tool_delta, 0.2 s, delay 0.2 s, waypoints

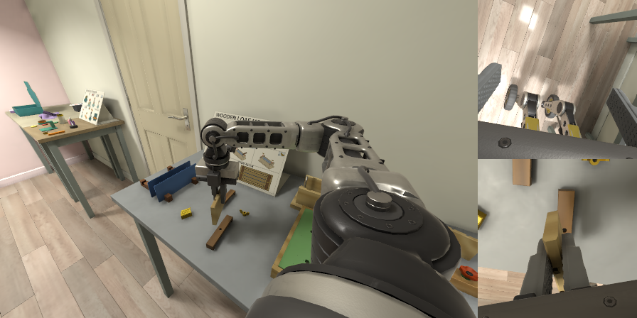R -58 354 402, 0 100 0, 98 0 -19, 11. L -458 176 -127, -11 94 33, 43 -26 87, 110. Base. Head -56 29. Camera 1325, 0 48 88, 100 0 0

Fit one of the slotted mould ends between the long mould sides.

R500500500500500500489 L499499500499500500500 B500500357 E502499
